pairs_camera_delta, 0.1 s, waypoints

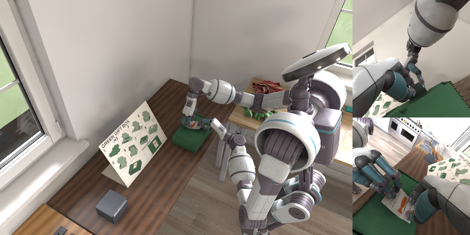R 89 26 1807, 3 68 73, -51 65 -57, 25, tips 21 35 153, 30 80 155, 5 81 154. L 161 45 1772, -79 -1 62, 36 80 48, 0, tips 21 -49 152, 29 -65 154, 6 -66 154. Base. Camera 1361, 1 -72 -69

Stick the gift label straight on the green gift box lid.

R: position x=+1 y=+4 z=+5 rotation rx=-0.2 ry=+0.6 rz=+0.2 grip=+4 thumb thumb_x=+0 thumb_y=+0 thumb_z=+0 index index_x=+1 index_y=+4 index_z=+2 middle middle_x=+1 middle_y=+4 middle_z=+2 | L: position x=-2 y=-4 z=-2 thumb thumb_x=+0 thumb_y=+1 thumb_z=+0 index index_x=+0 index_y=-1 index_z=+0 middle middle_x=+0 middle_y=-1 middle_z=+1 | base forward=+1 left=+0 turn_left=+0.0
